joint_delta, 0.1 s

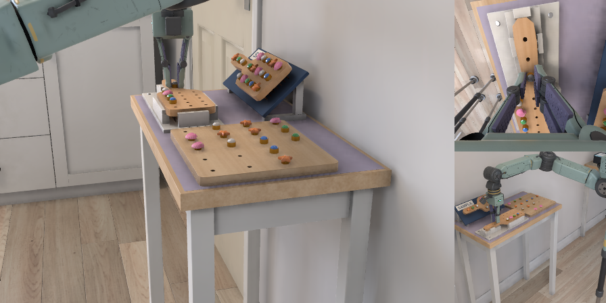R joints -16 106 -94 76 -74 90 6, 577 488 47, 0 0 -100, 100 -9 0, 13. Torso joints 544. Camera 412 -730 317, 21 92 -34, 97 -23 0

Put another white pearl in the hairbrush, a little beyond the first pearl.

R500499499501500499500515
